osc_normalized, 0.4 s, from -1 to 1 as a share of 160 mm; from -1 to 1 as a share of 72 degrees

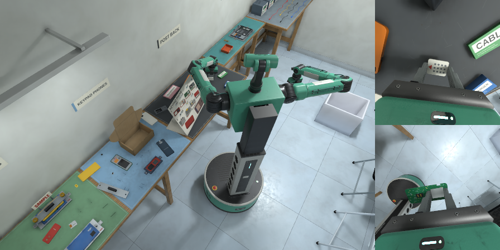R 416 -533 116, 0 1 -100, 12 -99 -1, 32. L 743 105 48, 1 1 -100, -17 -99 -1, 52. Base. Camera -985 559 1622, 61 -8 -79, -15 -99 -2

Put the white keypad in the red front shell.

[0.000, 0.000, 0.000, 0.000, 0.000, 0.000, 0.45, -0.564, 0.003, 0.333, -0.003, 0.001, -0.272, 0.10, 0.000, 0.000, 0.000]
